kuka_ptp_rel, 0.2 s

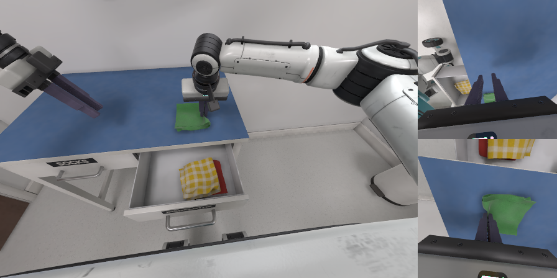R joints 92 19 -90 90 71 -82 74, 563 -40 782, 37 2 -93, 3 100 3, 3. L joints 114 55 -111 76 -54 82 112, 527 297 860, 3 -42 -91, 100 8 0, 25. Torso joints 185. Base. Head -7 52. Camera 145 -9 1147, 62 -7 -78, -12 -99 0

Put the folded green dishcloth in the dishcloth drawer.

R: PTP_REL {A1 0.50, A2 -0.20, A3 0.50, A4 -0.18, A5 0.49, A6 -0.63, A7 -0.19}
R: GRIP(3.5)
